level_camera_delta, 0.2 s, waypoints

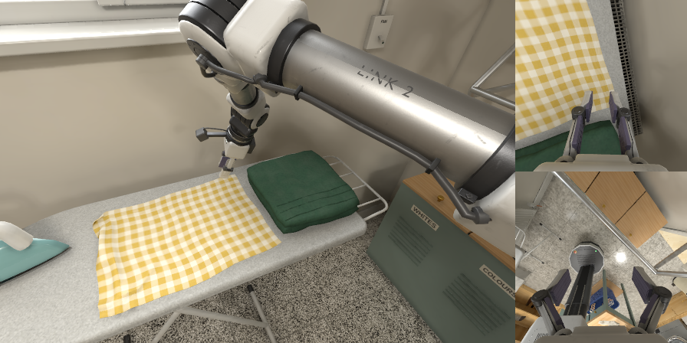R 896 131 399, 0 100 0, 94 0 -35, 96. L -74 503 605, -33 93 14, -15 -20 97, 28. Camera 1461, 3 64 76, 100 -4 0

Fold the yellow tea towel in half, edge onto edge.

R500500500500500500500 L508515516488525486500
